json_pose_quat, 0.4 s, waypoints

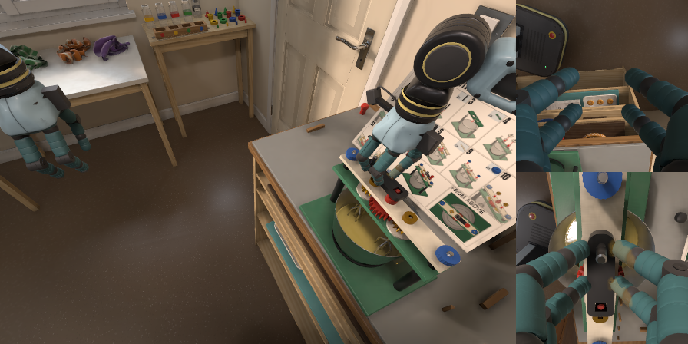R 432 -232 1078, 1 -1 -100, 41 -91 1, 17, tips 19 -17 131, 19 16 131, -19 15 131, -19 -17 131. L 419 324 1124, 0 0 -100, 94 34 0, 38, tips 19 27 131, 19 -27 131, -19 -27 131, -19 27 131. Base. Head 0 50. Camera 131 1 1430, 64 0 -77, 0 -100 0
{"right": {"position": [0.432, -0.232, 1.078], "rotation": [0.005, 0.977, 0.212, 0.006], "gripper": 0.017, "thumb": [0.019, -0.017, 0.131], "index": [0.019, 0.016, 0.131], "middle": [-0.019, 0.015, 0.131], "ring": [-0.019, -0.017, 0.131]}, "left": {"position": [0.419, 0.324, 1.124], "rotation": [0.001, 0.574, 0.819, -0.001], "gripper": 0.038, "thumb": [0.019, 0.027, 0.131], "index": [0.019, -0.027, 0.131], "middle": [-0.019, -0.027, 0.131], "ring": [-0.019, 0.027, 0.131]}, "base": [0.000, 0.000, 0.000], "head": [0.002, 0.873]}

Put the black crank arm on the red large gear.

{"right": {"position": [0.432, -0.232, 1.071], "gripper": 0.002, "thumb": [0.019, 0.001, 0.123], "index": [0.019, -0.014, 0.114], "middle": [-0.019, -0.013, 0.115], "ring": [-0.019, 0.010, 0.117]}, "left": {"gripper": 0.037}}
